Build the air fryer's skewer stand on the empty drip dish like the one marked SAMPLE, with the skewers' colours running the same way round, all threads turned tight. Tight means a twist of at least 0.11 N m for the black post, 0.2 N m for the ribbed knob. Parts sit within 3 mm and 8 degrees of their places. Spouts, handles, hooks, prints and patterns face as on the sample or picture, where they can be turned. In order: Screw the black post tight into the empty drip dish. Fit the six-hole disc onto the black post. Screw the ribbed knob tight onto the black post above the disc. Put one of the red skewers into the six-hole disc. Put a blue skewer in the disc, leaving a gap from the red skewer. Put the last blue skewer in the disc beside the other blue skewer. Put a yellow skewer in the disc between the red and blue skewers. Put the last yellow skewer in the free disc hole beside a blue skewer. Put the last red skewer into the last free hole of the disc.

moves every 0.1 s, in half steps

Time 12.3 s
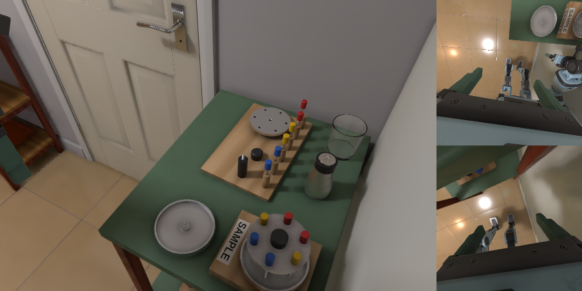C546 R499678277500600500581500441110e473649209 L429576320500600501581500441110e361535353

hold
B500501499
B500503496
B500506491
B499510486
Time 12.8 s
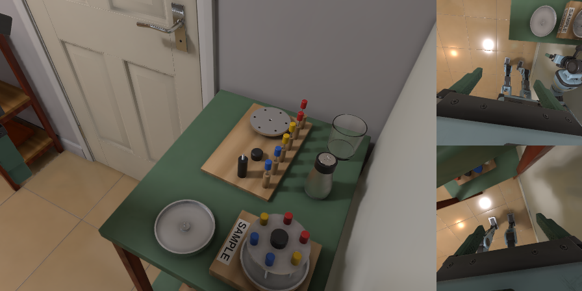C546 R499678276500600500580500440110e472649209 L429576320500600501580501440110e362535354

B499513482
B499516478
B500519474
B500521470
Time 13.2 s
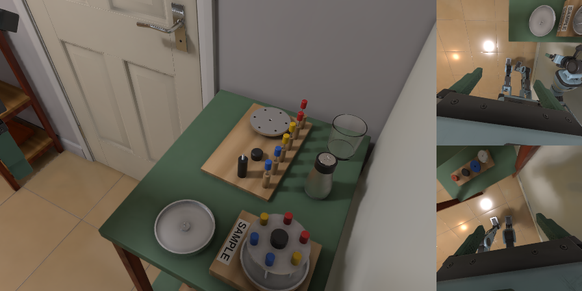C546 R496678274500600500576500435110e465649209 L429576323500600501576501435110e365535361

B499524466
B499526462
B499529459
B499531457
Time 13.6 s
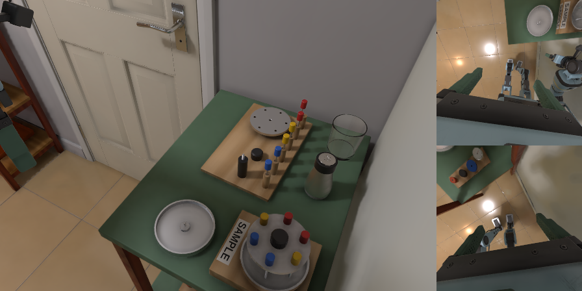C546 R491678271500600500568500427110e453649210 L430576327500600501568501427110e371535372

B499533454
B500534451
B500536449
B500537448
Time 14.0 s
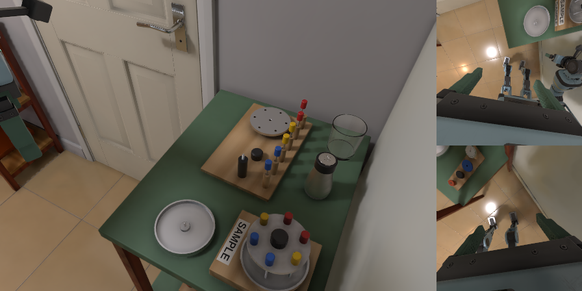C546 R485678269500600500557500417110e438649213 L433576333500600501556501417110e380535386

B499538446
B499538446
B500539445
B500539444
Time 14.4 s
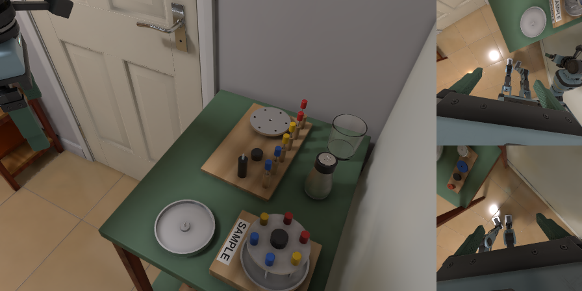C546 R477678267500600500542500409110e422649220 L436576338500600501542501409110e393535400

B500539445
B499539445
B499538446
B499537448
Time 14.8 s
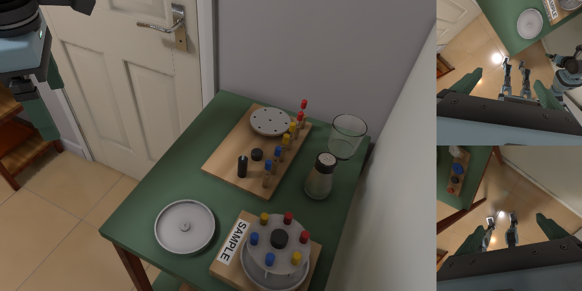C546 R469678266500600500526500403110e407649229 L441576344500600501526500403110e409535411

B500536450
B500534452
B500533453
B499531456
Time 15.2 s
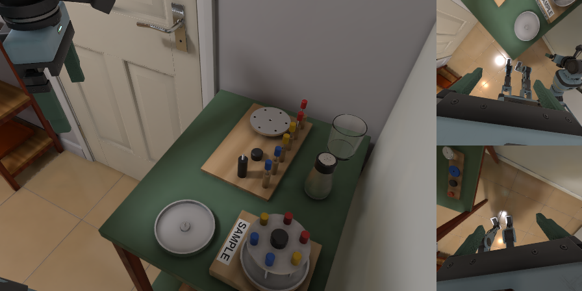C546 R462678267500600500512500401110e395649239 L446576348500600500511500401110e424535419

B499529459
B499527462
B499524466
B499521470
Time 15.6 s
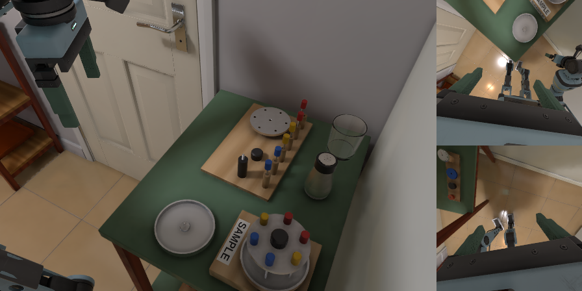C546 R456678268500600500500500400110e386649248 L450576350500600500500500400110e437535424

B500518474
B500516477
B499513481
B499510486
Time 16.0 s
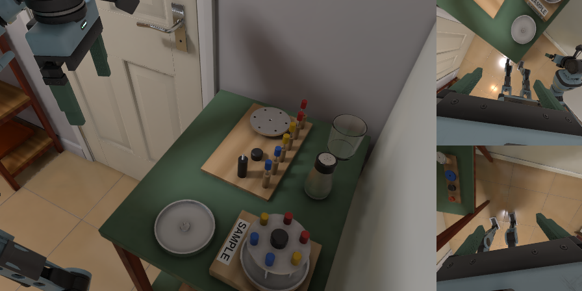C546 R453678269500600500493500400110e382649254 L453576351500600500493500400110e445535425

B500507491
B500504495
hold
hold
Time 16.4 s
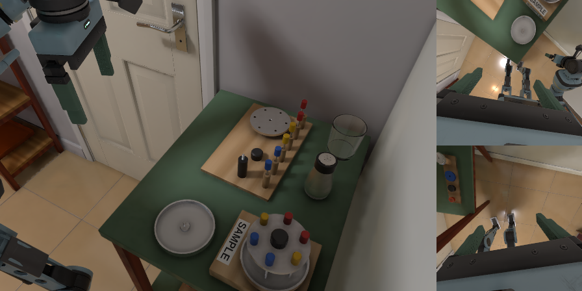C546 R452678269500600500491500400110e381649256 L453576352500600500491500400110e447535426

hold
L506496502500494500460
L515496506500484500460
L530508511500476500460
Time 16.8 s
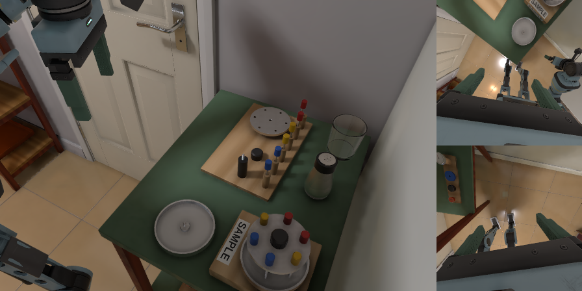C546 R452678269500600500491500400110e381649256 L454575352500600500496500400094e446535426

L548524514500470500460
L566540519500466500465
L575552523500466500500
L580560527500468500500
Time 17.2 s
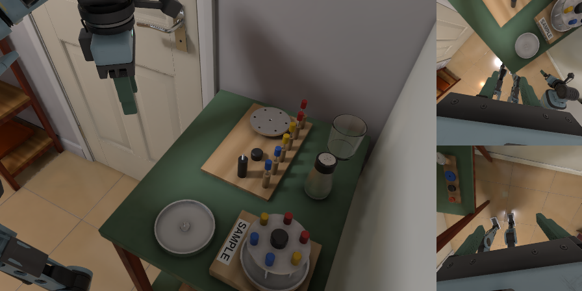C546 R452678269500600500491500400110e381649256 L468583356500600500520500402045e447540428

L581562528501470498500e506530507
L580564526501472498500e508526501
L581564524499474497500
L580568526498474499500
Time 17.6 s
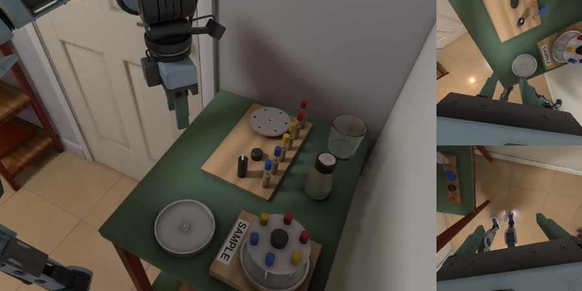C546 R452678269500600500491500400110e381649256 L485598362500600500541500409045e449547429

L579566525500472500500
L577570524500470500500
L576570521501468498500
L571572522501466498500e518526477
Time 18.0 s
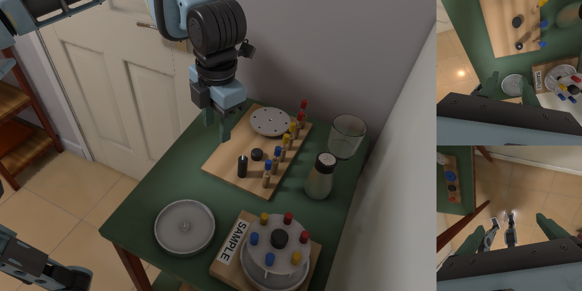C546 R452678269500600500491500400110e381649256 L502612368499600500561501421045e453555426

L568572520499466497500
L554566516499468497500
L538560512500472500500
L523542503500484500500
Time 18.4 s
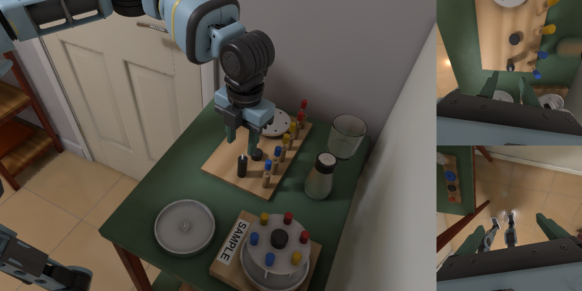C546 R452678269500600500491500400110e381649256 L514627372499600500578501437045e457561421

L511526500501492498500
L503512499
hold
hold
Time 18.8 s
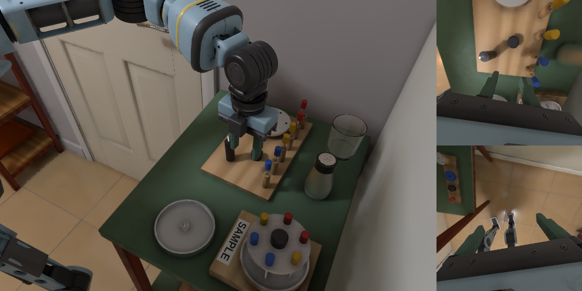C546 R452678269500600500491500400110e381649256 L515630372500600501580500440045e457563420

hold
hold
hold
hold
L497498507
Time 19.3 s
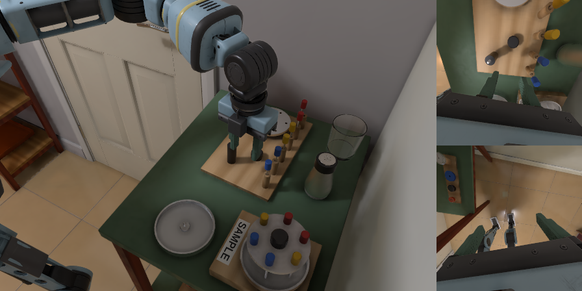C546 R452678269500600500491500400110e381649256 L515630372500600501580500440045e457563420

L492494514
L485488526
L477486538
L476490542497500501500
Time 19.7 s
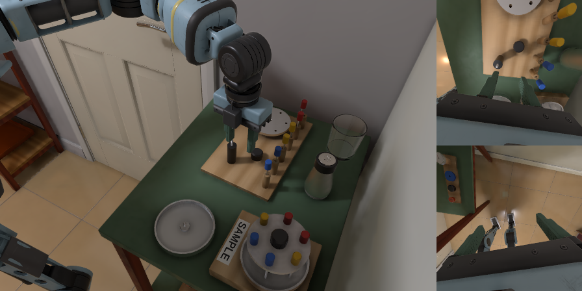C546 R452678269500600500491500400110e381649256 L512628377500600501580500440045e454562425

L478498541e474492537
L486506527
L493510512
L497508503
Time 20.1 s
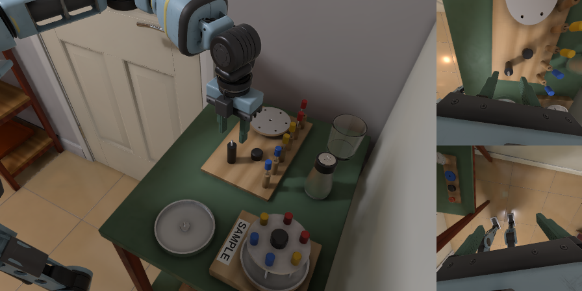C546 R452678269500600500491500400110e381649256 L508629383500600499580500440045e450562431

L500504500
hold
hold
L500510500
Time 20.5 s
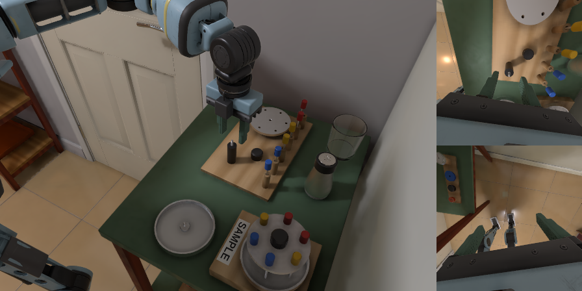C546 R452678269500600500491500400110e381649256 L508630383500600499580500440045e450562431

L500522500
L500538500
L498552499
L498554499
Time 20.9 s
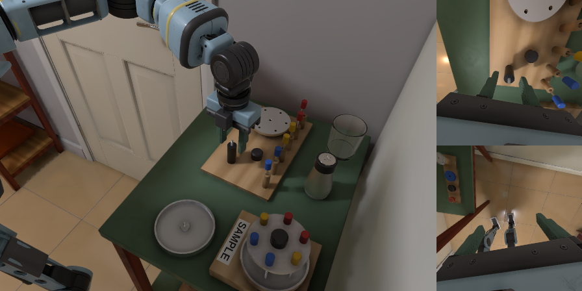C546 R452678269500600500491500400110e381649256 L508639383500600500580500440045e451566430

L500546500501500498500
L501532498
L500520500
L500510500
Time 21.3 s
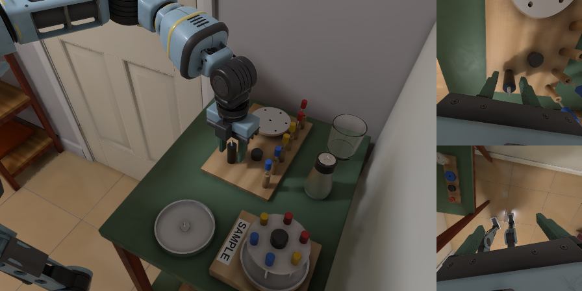C546 R452678269500600500491500400110e381649256 L508645383500600500580500440045e451569429

hold
hold
L500498500500500500460
L500498500500500500460
L500500500500500500461
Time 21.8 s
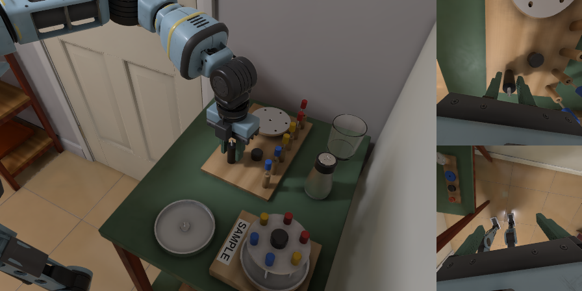C546 R452678269500600500491500400110e381649256 L508645383500600500580500440025e451569429

hold
hold
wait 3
L500492500
L499482497
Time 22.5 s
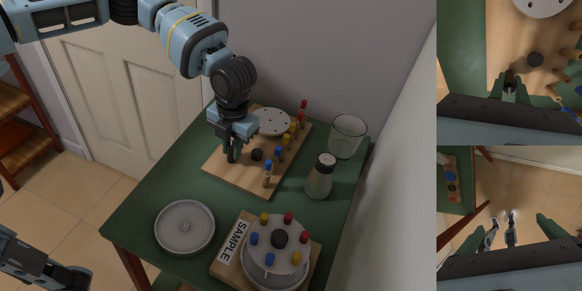C546 R452678269500600500491500400110e381649256 L508644383500600500580500440021e451569429

L496472490
L489468480500502500500e503480497
L476470459500504500500e508478491
L464478437500504500500
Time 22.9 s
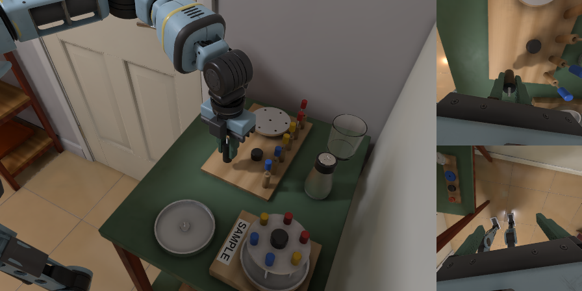C546 R452678269500600500491500400110e381649256 L505638376501600500579500439021e452565429

L456484420499504502500
L454490415499504502500
L452494414500504500500
L450498413500504500500e524494458
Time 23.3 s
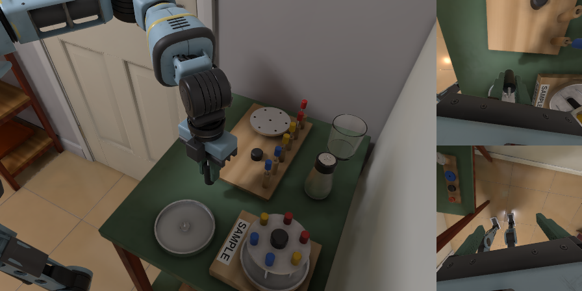C546 R452678269500600500491500400110e381649256 L494636358500600500577500436021e456565423

L450500413499504502500e527494453
L453504417499504502500e526500450
L458510430500504500500e521506455
L470510444e516506461
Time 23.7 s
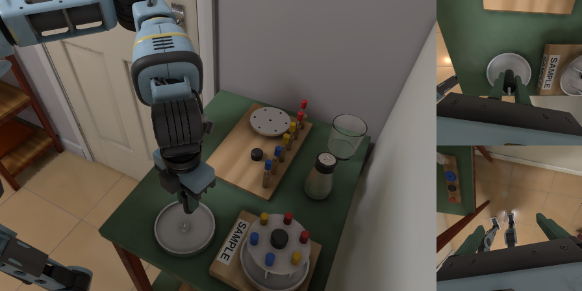C546 R452678269500600500491500400110e381649256 L485637341501600500575500434021e461564412

L480516465499502502500e511510474
L490516483
L498508495
hold
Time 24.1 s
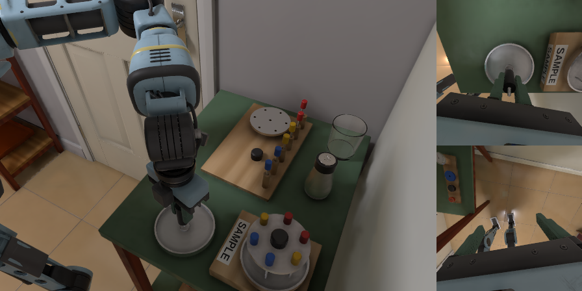C546 R452678269500600500491500400110e381649256 L483639338500600500575500434021e463566409

L500500500
hold
L500502500
L502508501
L501514503501500498500
L501518503
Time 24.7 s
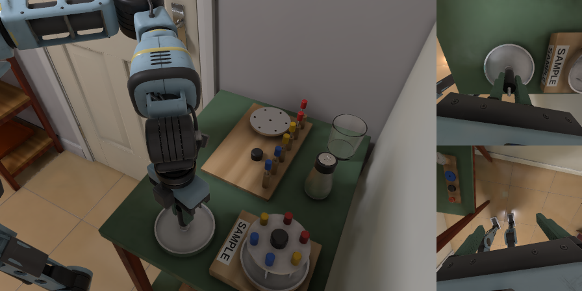C546 R452678269500600500491500400110e381649256 L483641338500600500575500434021e463567408

L500516500
L500514500
L500512500
L500508500
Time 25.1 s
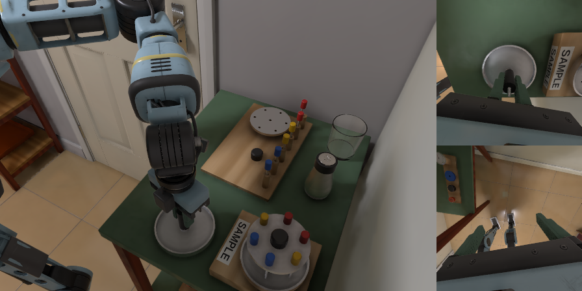C546 R452678269500600500491500400110e381649256 L483644338500600500575500434021e463569408

hold
L500502500
hold
L500502500500504500500
L500502500500516500500
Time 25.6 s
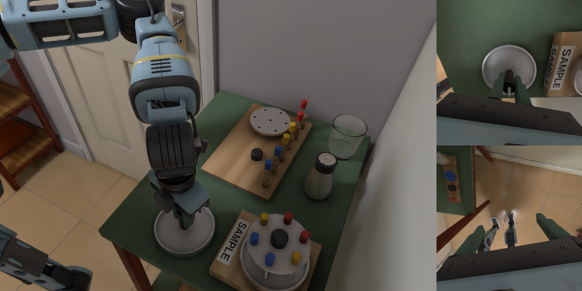C546 R452678269500600500491500400110e381649256 L483645338500600500573500432021e463569408

L500504500500532500500
L500504500498558499500e501496498
L500504500500582500500
L500504500501596498500
